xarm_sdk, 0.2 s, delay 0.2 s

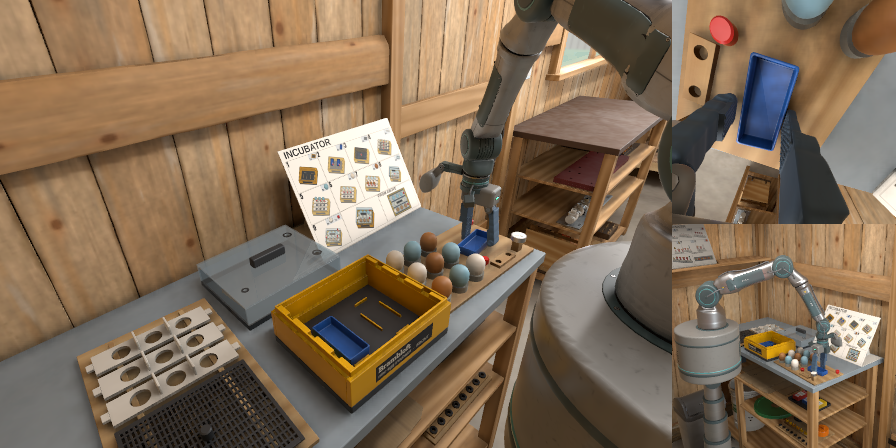R 595 -188 872, 0 0 -100, 91 42 0, 57. Base. Camera -115 449 1420, 82 -30 -49, -37 -93 -5
arm.set_servo_cartesian([595.1, -188.4, 871.9, -179.9, 0.0, 114.7])
arm.set_gripper_position(537)
base.move(0.0, 0.0, 0.0)

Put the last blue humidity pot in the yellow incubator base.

arm.set_servo_cartesian([593.4, -189.9, 867.7, -180.0, 0.1, 114.7])
base.move(0.0, 0.2, 0.0)
